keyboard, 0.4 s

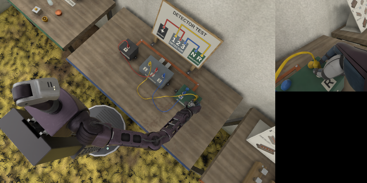R 391 1105 245, 14 62 77, 98 2 -20, 4, tips 14 27 104, 13 49 105, 5 38 53, -8 36 47, -18 35 43. Base. Camera 1204, 1 96 27, 100 -1 0

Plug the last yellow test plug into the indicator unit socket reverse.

> a1 f5 s1 x3 thumb 0 14 -7 index 4 -14 -8 little 0 0 1
